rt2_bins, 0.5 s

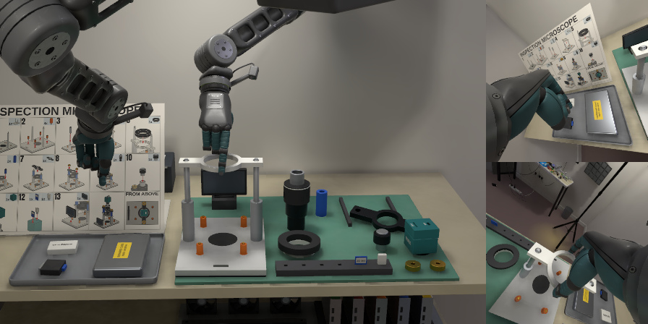R 255 13 206, 0 0 -100, -63 78 0, 56, tips 15 -2 125, 16 96 126, 6 44 63, -10 42 56. L 375 231 199, 0 0 -100, -90 43 0, 0, tips 21 -44 80, 17 -48 125, 6 -43 75, -10 -40 66. Base. Camera -635 1030 701, 59 -72 -35, -77 -63 -1

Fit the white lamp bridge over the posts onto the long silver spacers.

0 128 129 124 128 128 128 144 128 128 128 128 128 128 128 128 128 128 128 128 128 128 128 128 128 128 255 128 128 128 128 128 128 128 128 128 128 128 128 128 128 128
